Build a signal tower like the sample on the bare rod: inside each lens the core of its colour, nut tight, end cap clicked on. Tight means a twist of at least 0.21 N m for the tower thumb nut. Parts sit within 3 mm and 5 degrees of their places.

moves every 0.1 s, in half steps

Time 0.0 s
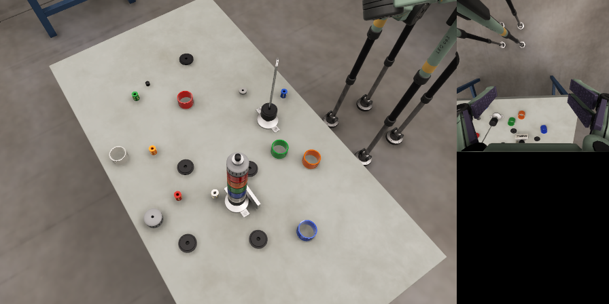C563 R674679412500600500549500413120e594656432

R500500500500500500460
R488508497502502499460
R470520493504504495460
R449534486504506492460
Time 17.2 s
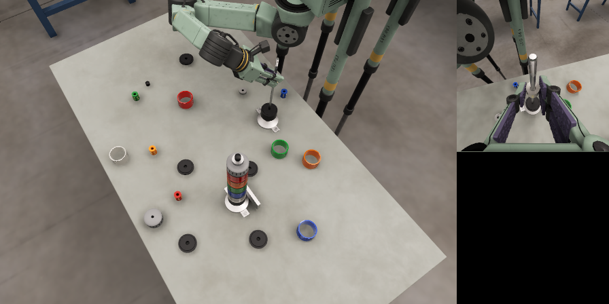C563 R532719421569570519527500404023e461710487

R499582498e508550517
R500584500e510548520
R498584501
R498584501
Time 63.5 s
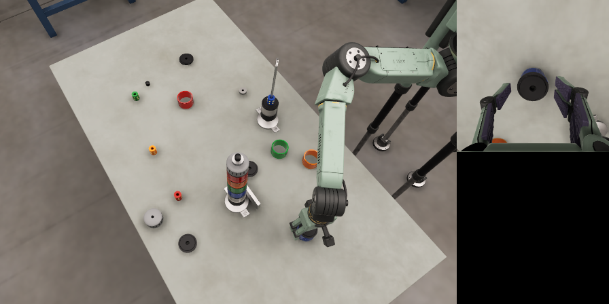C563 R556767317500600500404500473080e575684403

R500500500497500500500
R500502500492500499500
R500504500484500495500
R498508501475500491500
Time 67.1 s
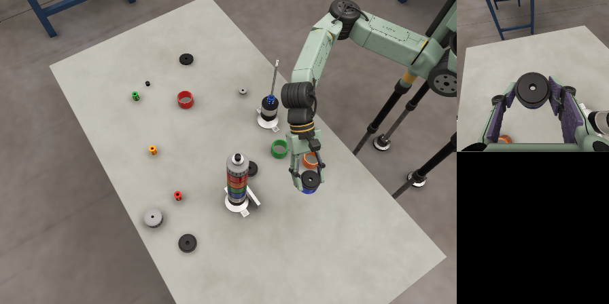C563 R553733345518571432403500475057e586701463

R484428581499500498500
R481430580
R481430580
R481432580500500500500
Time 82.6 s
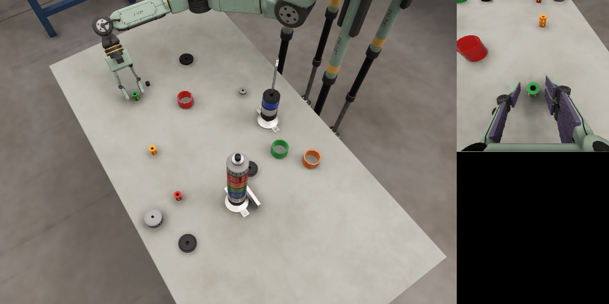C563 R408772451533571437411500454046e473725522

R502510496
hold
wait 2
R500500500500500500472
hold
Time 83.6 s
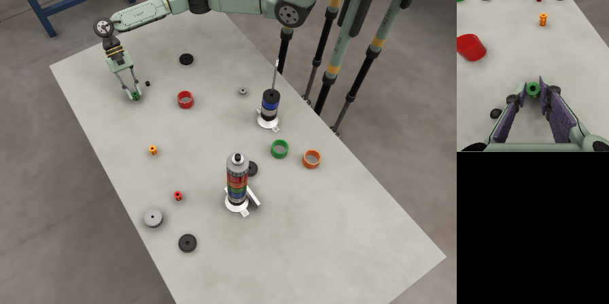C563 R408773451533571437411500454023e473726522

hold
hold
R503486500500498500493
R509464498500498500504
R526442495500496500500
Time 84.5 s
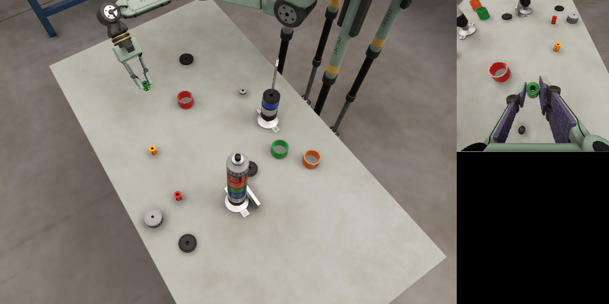C563 R425752447538571441417499445023e476719531

R587438481499482498500
R589438482499482498500
R589440482500482497500
R589440482500482497500
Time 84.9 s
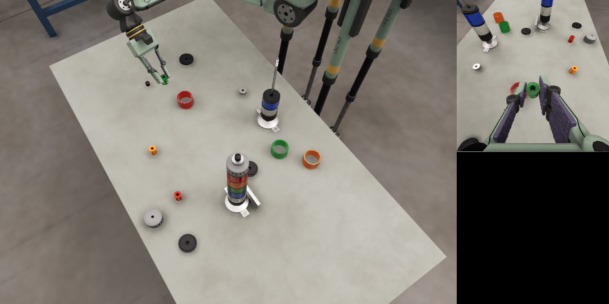C563 R444739443545571447424500435023e479714537

R589440482499482498500
R589438482499482498500
R587438481500482497500
R585438480500482497500
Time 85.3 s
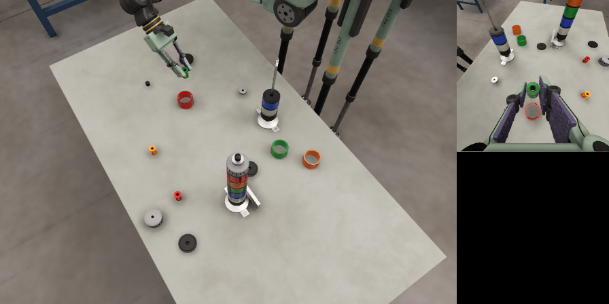C563 R463725439552571453433500426023e480709539

R585438480499482498500e498470497
R588436480499482498500e496468495
R587436481499484498500e493468488
R584436481499484498500e491464482
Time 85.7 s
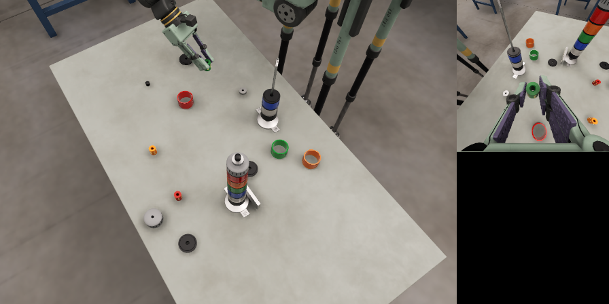C563 R482712435557571460443500418023e479702537

R581436480499484498500
R583434479499484498500
R584434481500484497500
R584436481500484497500
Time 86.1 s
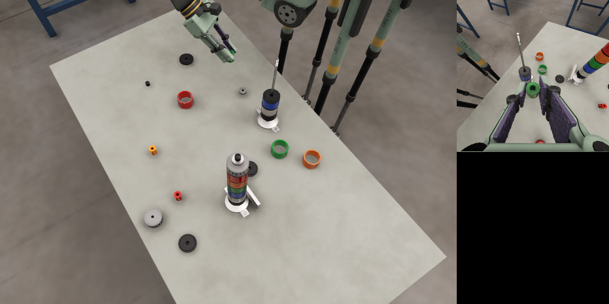C563 R500697430562571467453500412023e476693532

R585440480499484498500e489456463
R588444480499484498500e491454459
R590446479499484498500e490458455
R594458478499484498500e491460452
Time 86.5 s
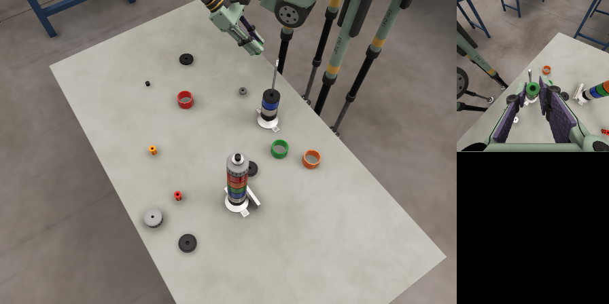C563 R520685425565571475464500407023e474683523

R598474477499486498500e492466453
R587496478500490497500e494476459
R565512483500492497500e494490472
R540520489
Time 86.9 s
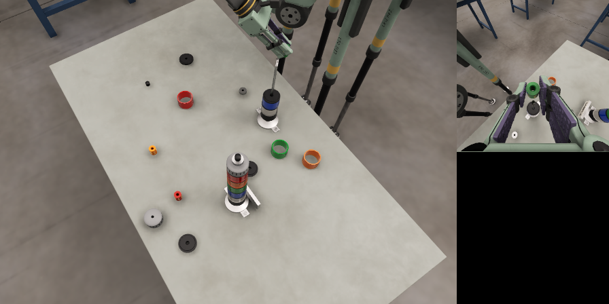C563 R537685421568571480472500404023e473677514

R519520495
R509516498
R502510499
hold
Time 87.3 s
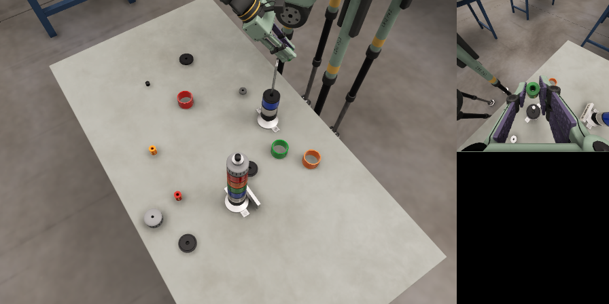C563 R538688421568571480471500404023e472678513

R500502500
hold
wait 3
R482500503
R469500506
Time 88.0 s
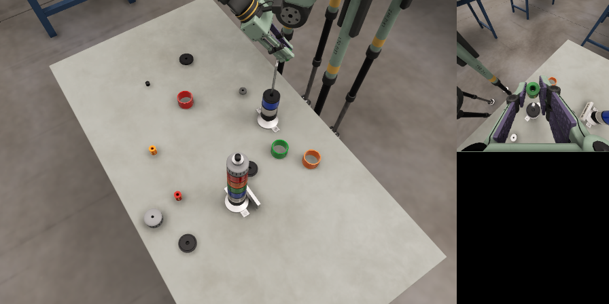C563 R536688421568571480471500404023e472679514

R469500506
R476502506
R485504504
R494506502
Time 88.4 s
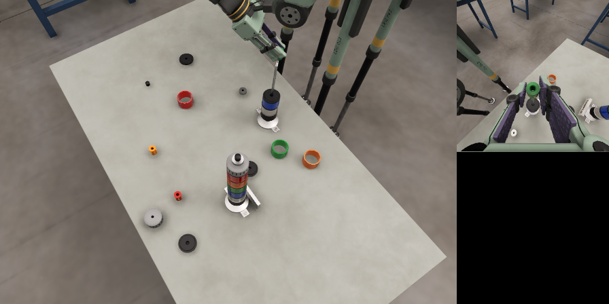C563 R532689422568570480471500404023e472681516

R498510501
R500514500
R500526500
R500540500e499514508
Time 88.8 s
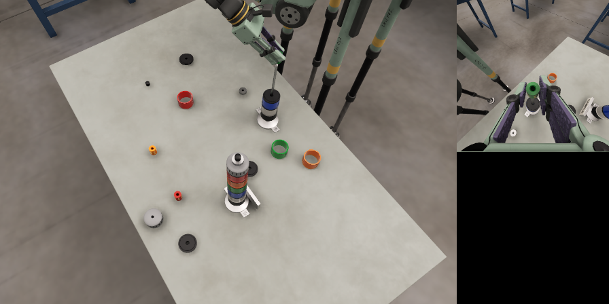C563 R532693422568571480471500404023e472683516

R500556500e499522511
R500570500e497532512
R500578500e497536512
R500578500498500501500e499534511
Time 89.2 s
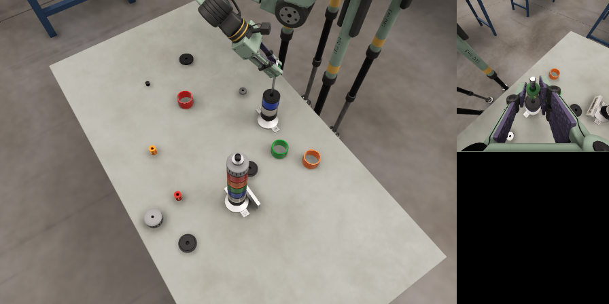C563 R532709422568570480472500404023e471690519

R500578500e499536511
R500578500e499536511
R500580500e499538508
R498576501e502532509
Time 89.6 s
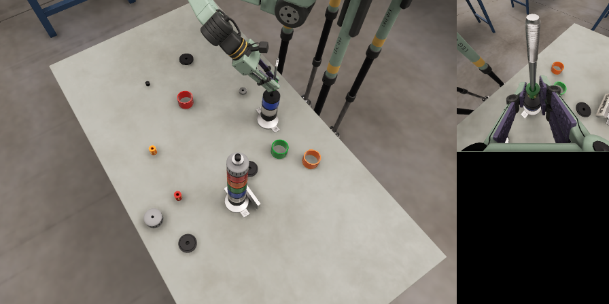C563 R532726422568570480472500404023e470698521

R498558501
R500536500
R500522500
R500512500
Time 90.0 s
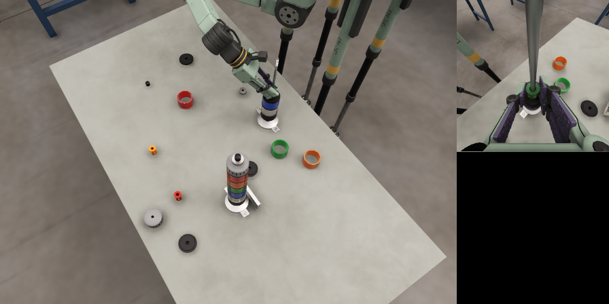C563 R532734422568571480471500404023e471702522

hold
R500502500
hold
hold
R500500500
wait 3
R500500500500500500519
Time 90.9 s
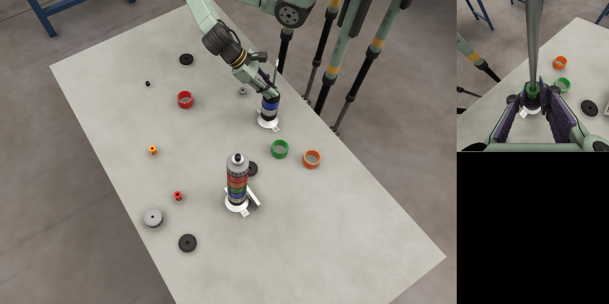C563 R532734422568571480471500404023e471702522

hold
hold
hold
hold
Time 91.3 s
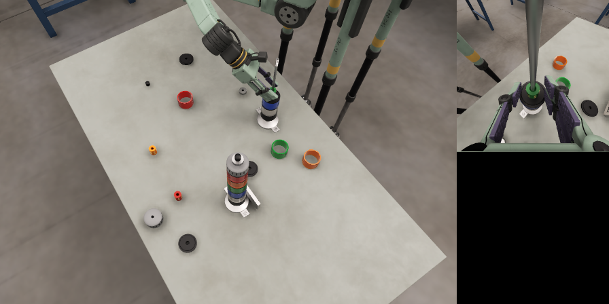C563 R532734422568571480471500404042e471702522

hold
R494496502500500500536
R475484507
R451478515501500504500
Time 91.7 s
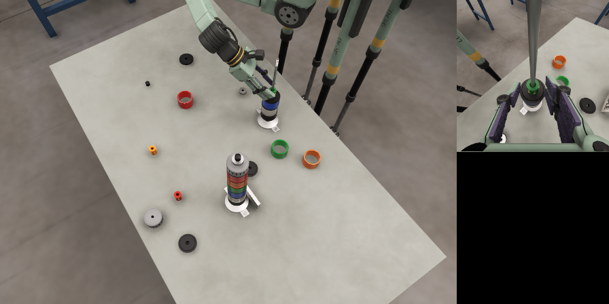C563 R528732423567571479471500404050e471702523

R423484524504502512500
R408502531506502518500
R408528535508504524500
R412546540508504527500e523478536
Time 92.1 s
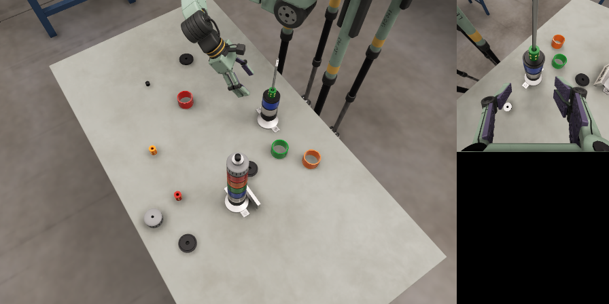C563 R509734430556581481469500405078e475699530

R415550550509502528500
R421546558510500525500
R427542566508500524500
R429538572507498522500
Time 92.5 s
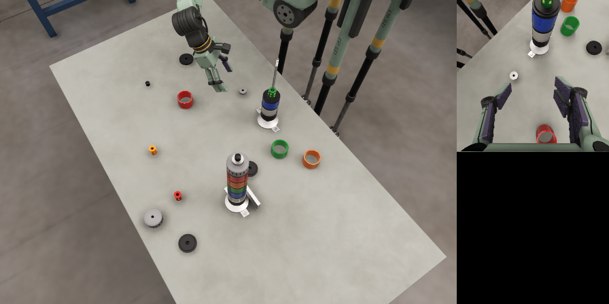C563 R492744444541590486468499405078e481698540

R432534578507498522500
R434534581507496522500e544492550
R435534583509496521500
R438532580507496519500
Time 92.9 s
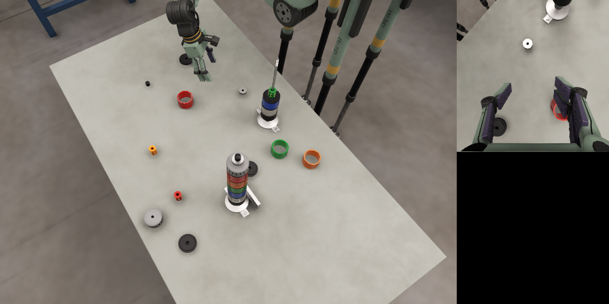C563 R478751461527596492471500404078e490698550

R438534583506496521500
R441534584506496521500
R442534585506496521500
R444534584506496521500
